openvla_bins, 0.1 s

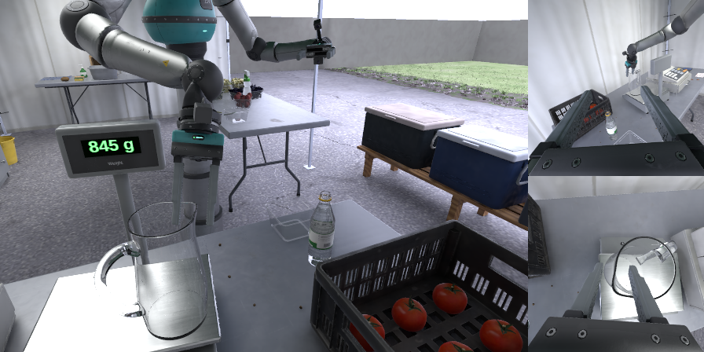R -114 67 500, -5 99 -9, -98 -6 -16, 42. L 152 -368 947, -28 47 -83, -95 -6 29, 80. Camera 580, 0 -90 -43

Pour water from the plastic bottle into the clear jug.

128 124 128 128 128 128 132 128 128 128 128 128 128 255
